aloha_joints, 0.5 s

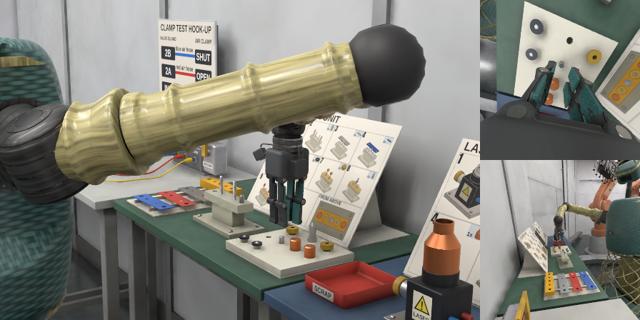R joints 116 51 60 121 100 74 -18, 623 -197 87, 0 1 -100, 99 -12 -1, 26. Torso joints 575. Camera -411 -1201 520, 65 73 -21, 74 -67 0
[2.032, 0.882, 1.048, 2.118, 1.748, 1.290, -0.315, 0.23, 0.575]

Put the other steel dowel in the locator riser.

[2.004, 0.875, 1.059, 2.103, 1.735, 1.290, -0.811, 0.23, 0.575]
